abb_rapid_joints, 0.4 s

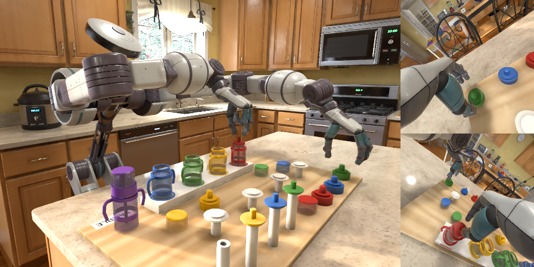R joints 129 13 -88 109 61 -95 94, 658 177 170, 3 -1 -100, 100 0 3, 11, tips 21 37 153, 23 80 155, 9 56 82. L joints 128 43 -102 67 82 -53 29, 984 355 95, 0 0 -100, -100 0 0, 80, tips 21 -8 154, 34 -108 155, 9 -108 155. Torso joints 406. Base. Camera 1218 -667 373, -65 73 -21, 74 67 0
T_ROB_R: MoveAbsJ [129.2,13.1,-87.6,108.8,61.4,-95.2,93.9], vmax, fine, tool0;
T_ROB_R: g_MoveTo 11.1;
T_ROB_R: Set_thumb [21.1,36.9,153.4];
T_ROB_R: Set_index [23.1,80.5,154.7];
T_ROB_R: Set_middle [8.7,56.3,81.7];
T_ROB_L: MoveAbsJ [128.0,43.2,-102.2,66.7,81.7,-53.0,28.6], vmax, fine, tool0;
T_ROB_L: g_MoveTo 79.7;
T_ROB_L: Set_thumb [21.0,-7.7,153.6];
T_ROB_L: Set_index [34.1,-107.8,154.8];
T_ROB_L: Set_middle [9.0,-107.8,154.9];
Set_torso [406.0];
Set_base [0.0,0.0,0.0];

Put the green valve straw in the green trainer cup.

T_ROB_R: MoveAbsJ [130.1,19.0,-87.1,103.6,62.6,-90.3,84.1], vmax, fine, tool0;
T_ROB_R: g_MoveTo 15.5;
T_ROB_R: Set_thumb [21.2,33.1,153.3];
T_ROB_R: Set_index [22.4,83.9,154.7];
T_ROB_R: Set_middle [8.7,54.3,91.3];
T_ROB_L: MoveAbsJ [128.0,43.2,-102.2,66.6,81.7,-53.0,28.6], vmax, fine, tool0;
T_ROB_L: g_MoveTo 80.2;
T_ROB_L: Set_thumb [21.0,-7.3,153.6];
T_ROB_L: Set_index [34.1,-108.0,154.8];
T_ROB_L: Set_middle [9.0,-108.0,154.9];
Set_base [0.0,-0.1,0.0];
